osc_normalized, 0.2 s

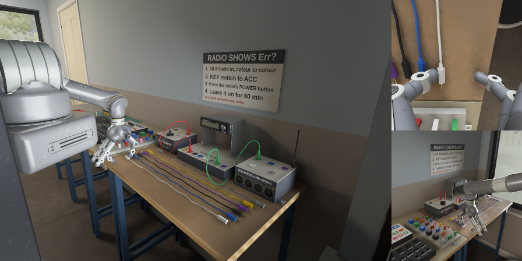R 533 165 878, 1 0 -100, -87 48 -1, 65, tips 0 -46 170, 30 125 157, 0 43 172, -30 125 157. Base. Camera -263 -508 1323, 90 32 -29, 34 -94 1

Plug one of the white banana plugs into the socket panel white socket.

[-0.073, 0.030, -0.001, 0.002, 0.001, 0.074, 0.16, 0.000, 0.000, 0.000, 0.000, 0.000, 0.000, 0.000, 0.000, 0.000, 0.000, 0.000, 0.000, 0.000, 0.000, 0.000]
